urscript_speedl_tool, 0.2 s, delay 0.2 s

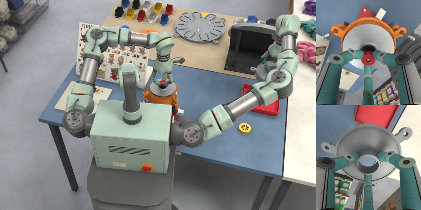R 515 1066 1200, 0 100 0, 91 0 -42, 43, tips 0 -30 145, 25 14 145, -26 14 145. L 20 1171 1227, 0 100 0, 71 0 -71, 20, tips 0 18 145, 16 -9 145, -15 -9 145. Base. Camera 2211, 0 74 68, 100 0 0

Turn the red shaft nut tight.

speedl(in_tool([0.000, 0.000, 0.000, 0.00, 0.00, 0.00]), a=5) # right
rq_move(204) # right
set_thumb([0.000, 0.000, 0.000]) # right
set_index([0.000, 0.000, 0.000]) # right
set_middle([0.000, 0.000, 0.000]) # right
speedl(in_tool([0.003, -0.003, 0.005, -0.03, 0.03, 0.99]), a=5) # left
rq_move(245) # left
set_thumb([0.000, 0.000, 0.000]) # left
set_index([0.000, 0.000, 0.000]) # left
set_middle([0.000, 0.000, 0.000]) # left
set_base([0.000, 0.000, 0.00])
